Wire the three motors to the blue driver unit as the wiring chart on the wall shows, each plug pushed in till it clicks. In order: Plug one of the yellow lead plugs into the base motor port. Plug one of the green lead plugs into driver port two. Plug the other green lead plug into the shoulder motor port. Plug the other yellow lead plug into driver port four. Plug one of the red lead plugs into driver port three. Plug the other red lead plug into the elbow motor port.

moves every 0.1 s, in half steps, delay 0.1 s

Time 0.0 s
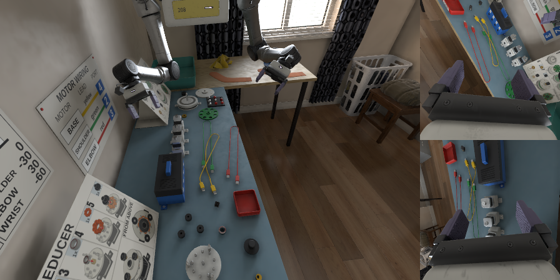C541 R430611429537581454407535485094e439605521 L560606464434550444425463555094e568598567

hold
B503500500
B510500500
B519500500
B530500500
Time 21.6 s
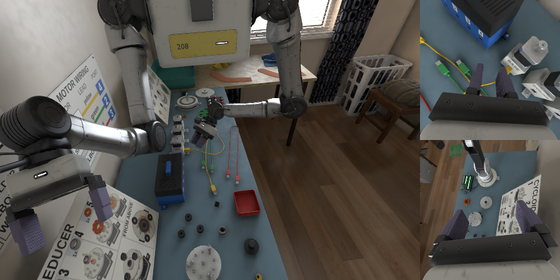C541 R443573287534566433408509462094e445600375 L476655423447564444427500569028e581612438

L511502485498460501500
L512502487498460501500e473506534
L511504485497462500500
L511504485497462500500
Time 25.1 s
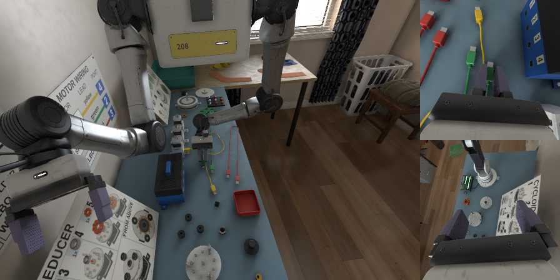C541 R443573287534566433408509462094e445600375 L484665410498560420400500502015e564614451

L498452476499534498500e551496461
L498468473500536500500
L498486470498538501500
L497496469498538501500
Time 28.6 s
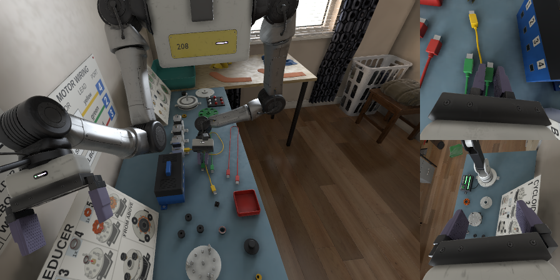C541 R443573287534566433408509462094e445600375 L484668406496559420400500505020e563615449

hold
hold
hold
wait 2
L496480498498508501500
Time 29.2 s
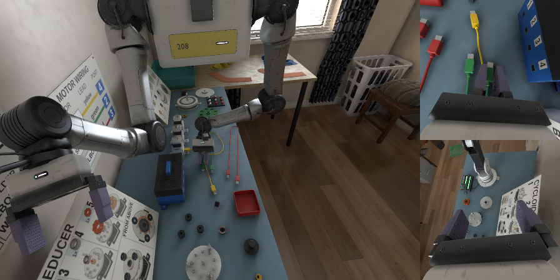C541 R444573287534566433408509462094e445600375 L485668406497560420400501505015e563615449

L495460494498518501500
L497450484500526500500e545496469
L499452480500532500500
L498468476500536500500
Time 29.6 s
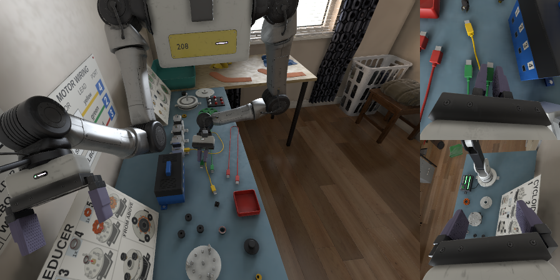C541 R443574287534566433408509462094e445600375 L484660404485560421402500519015e571614444

L496484474500536500500
L498494473500536500500
L498498473500536500500
L498500473500536500500
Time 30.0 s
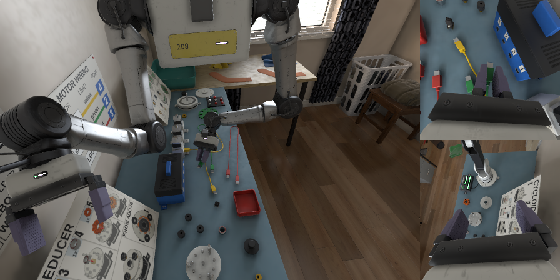C541 R443573287534566433408509462094e445600375 L483657399465560428410500544015e580612433

L498500473501536502500
L499500472501536502500
L499500472500536500500
L498500473500536500500
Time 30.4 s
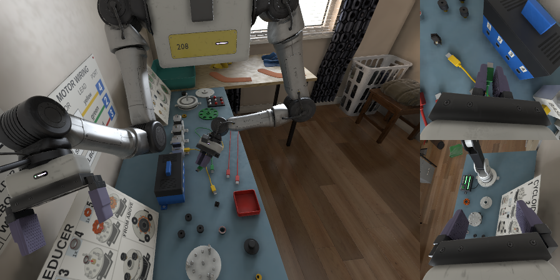C541 R443573287534566433408509462094e445600375 L482657394449560438423500564015e585609424

L498502476500536500500
L499502474500536500500
L501500473500536500500
L501498473500538500500
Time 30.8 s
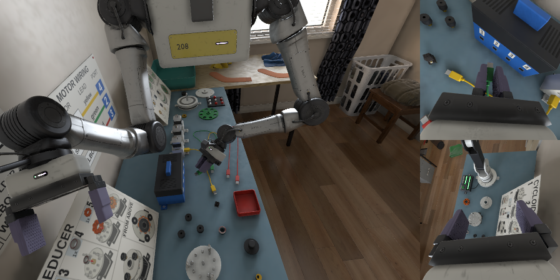C541 R443573287534566433408509462094e445600375 L482657388435560454442500582015e590603410

L500500476500538500500
L499504477500536500500
L494508478502536499500
L486522483502534499500
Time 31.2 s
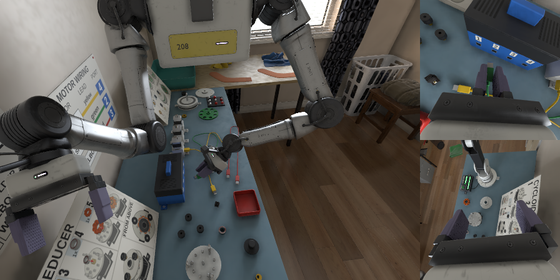C541 R443573287534566433408509462094e445600375 L482658382424559475470501595015e590593389

L477534488500532500500
L468532496501524502500
L466520498500512500500
L479508497
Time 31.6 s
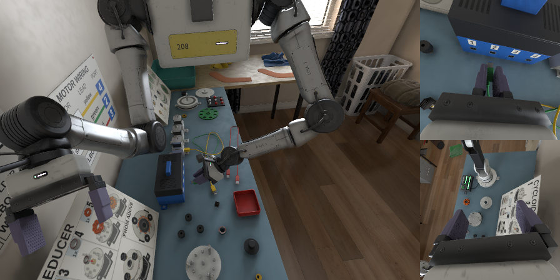C541 R443573287534566433408509462094e445600375 L477663380420559491489500599015e583591382

hold
hold
L500500500
hold
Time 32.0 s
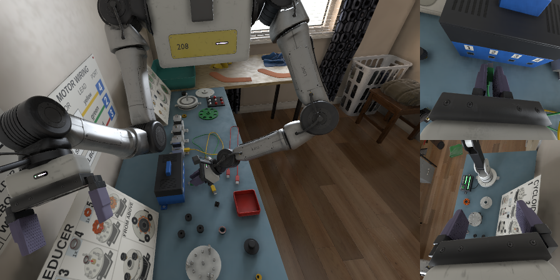C541 R443573287534566433408509462094e445600375 L475664380420560492490501599015e580592381

L494500500
L490498501
L483498502
L482498500
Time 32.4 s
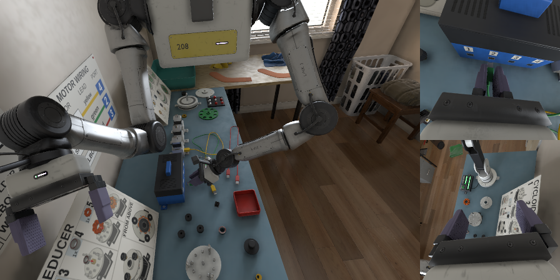C541 R443573287534566433408509462094e445600375 L473664380420560492490500599015e578592380

L483500499
L485500497
L482500497
L476500497
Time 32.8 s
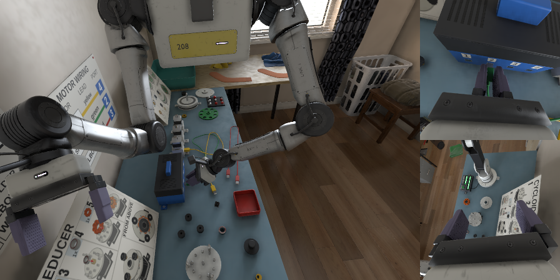C541 R444573287534566433408509462094e445600375 L471664380420560491490501599015e576592380

L473500497
L470500496501502502500
L468500496
hold
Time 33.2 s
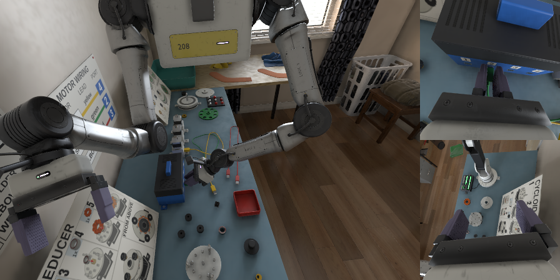C541 R444574287534566433408509462094e445600375 L468664380421561492490500600015e573592378

L480498499
L489498499
L497498500
L503498500
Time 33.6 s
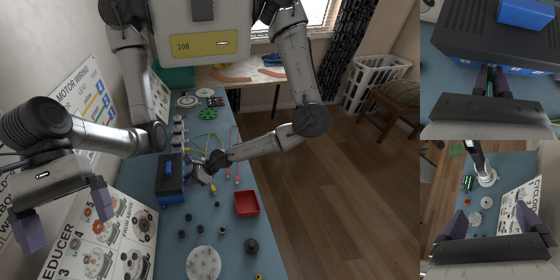C541 R444574287534566433408509462094e445600375 L468664380421561493491500600015e572591377

L504498502
hold
L504498502
hold
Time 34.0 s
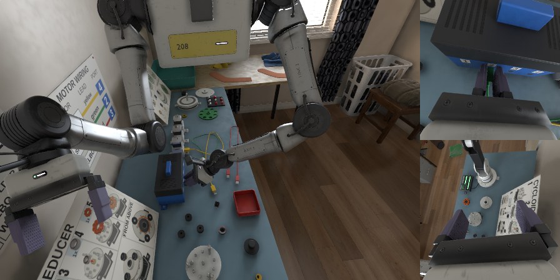C541 R443573287534566433408509462094e445600375 L468664380420560492491500600015e574592378

hold
L506498500500500500513
hold
hold
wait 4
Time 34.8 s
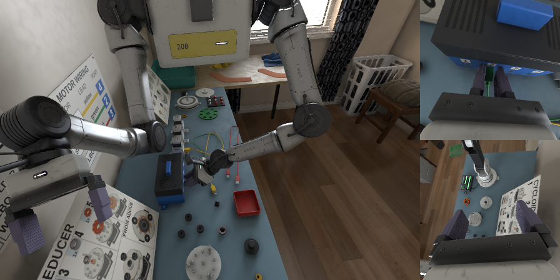C541 R443573287534566433408509462094e445600375 L469664380420560492491500600025e574592378

L498500501
L507490502500496500500
L521470500500488500500
L534458502500478500500
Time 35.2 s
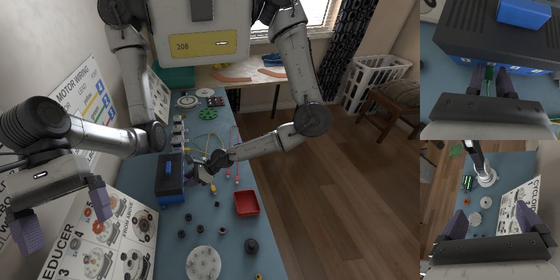C541 R443573287534566433408509462094e445600375 L469663380420560492490500599028e575592379

L539454509500470500500
L533466517500466500500
L523484520500464500500
L515498524498462501500
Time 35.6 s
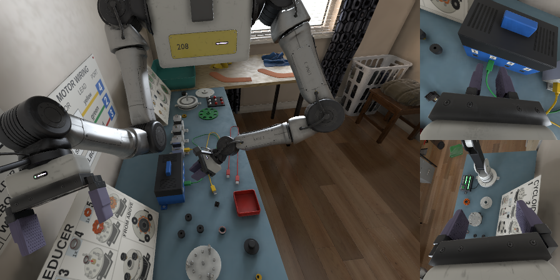C541 R444573287534566433408509462094e445600375 L477655381424560476470500595028e586593386

L514502525498462501500
L517502525500462500500e505540591
L517502522500462500500
L517502522500462500500
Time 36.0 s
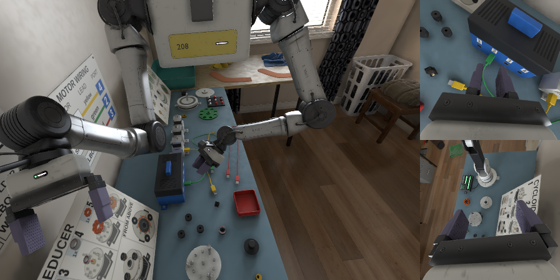C541 R443573287534566433408509462094e445600375 L480654386433560456445500584028e589601404

L515502524500462500500
L517502525500462500500
L517502525500462500500
L518502527500462500500
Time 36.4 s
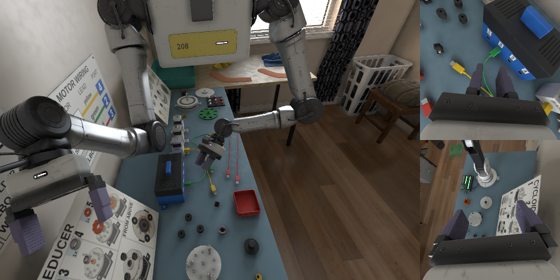C541 R443573287534566433408509462094e445600375 L484655391448560440424500565028e587607420

L517504525500462500500
L517506525499464498500
L517508525499464498500
L519508526500462500500
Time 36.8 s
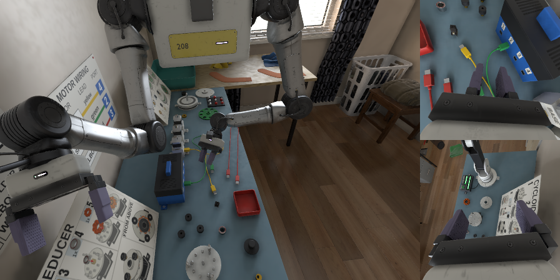C541 R443573287534566433408509462094e445600375 L488656397466560428409500542028e583610433

L519510528500462500500
L518510527500462500500
L516512528500464500500
L515510524500470500500
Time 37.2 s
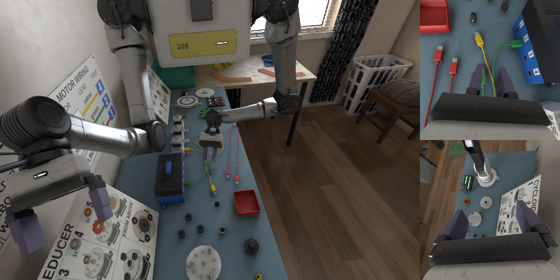C541 R443573287534566433408509462094e445600375 L492658402488560421401500516028e577612445

L513508518500476500500
L508504509500486500500
hold
hold
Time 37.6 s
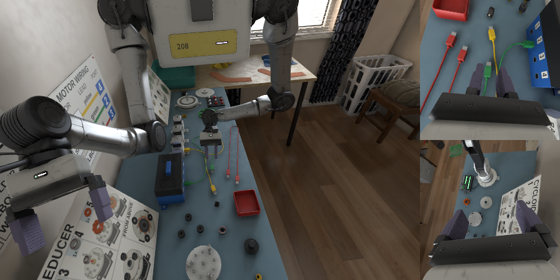C541 R443573287534566433408509462094e445600375 L495659406502560420400500498028e573613451

hold
L499512496
L499526490
L500534487e493504482
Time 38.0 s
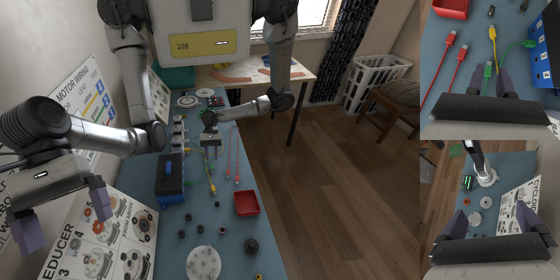C541 R443573287534566433408509462094e445600375 L495662405502560420400500498028e572613450

L500534487
L501530489
L501526492
L502516496
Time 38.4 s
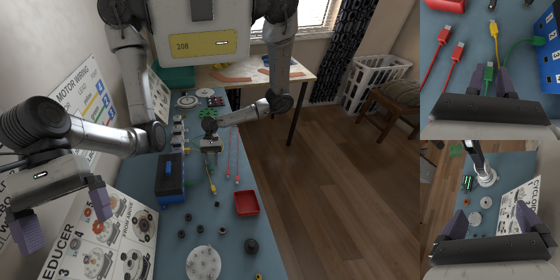C541 R443573287534566433408509462094e445600375 L495668403502560420400500498028e571614447

hold
hold
L500500500500502500472
hold
hold
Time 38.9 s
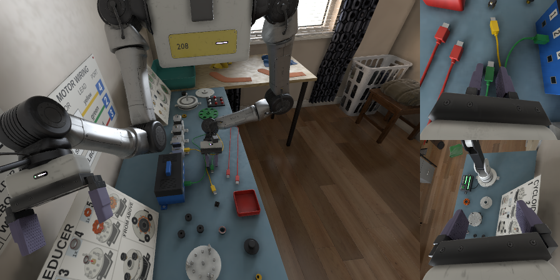C541 R443573287534566433408509462094e445600375 L495669403501560420400500499028e571614447

hold
hold
hold
L498498501
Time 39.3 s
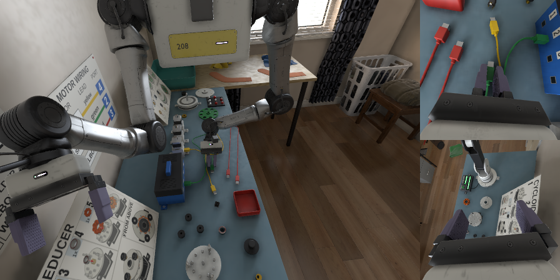C541 R443573287534566433408509462094e445600375 L495669403501560420400500499015e571614447

L497480505500508500500
L493458514500518500500
L490450522500526500500
L485452532500532500500
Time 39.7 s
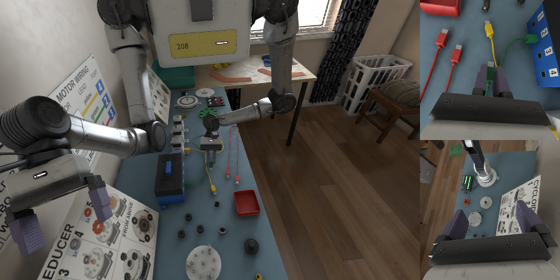C541 R443573287534566433408509462094e445600375 L494663405494561421400500507015e574613447

L480468538500538500500
L480486544500538500500
L480496547500538500500
L478498551500538500500
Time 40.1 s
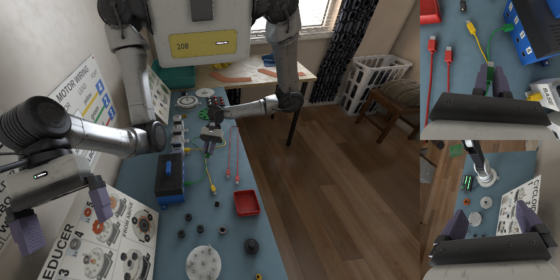C541 R443573287534566433408509462094e445600375 L490658413474561425406500533015e581611446

L479500550500538500500e518496481
L479502550498538501500
L480500547500538500500
L479500550500538500500
